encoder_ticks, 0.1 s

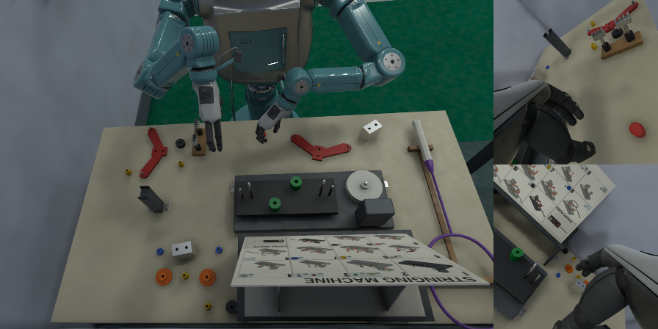R joints 84 18 -43 103 41 -116 51, 556 -110 318, 0 0 -100, 100 0 0, 96, tips 15 -12 123, 21 106 124, 4 106 125. L joints 70 35 -76 122 47 -66 32, 431 26 94, 1 0 -100, -61 80 -1, 36, tips 15 -21 125, 23 -72 125, 7 -72 125. Torso joints 248. Base. Camera 1018 24 972, -47 -8 -88, 0 100 -9
3009,2257,1555,3220,2520,733,2633,96,15,-12,123,21,106,124,4,106,125,2839,2443,1180,3432,2584,1292,2410,36,15,-21,125,23,-72,125,7,-72,125,248,0,0,2048

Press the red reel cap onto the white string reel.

3009,2257,1555,3220,2520,733,2633,96,15,-12,123,21,106,124,4,106,125,2795,2408,1153,3498,2486,1227,2507,36,16,-21,124,23,-72,125,6,-73,125,248,0,0,2048
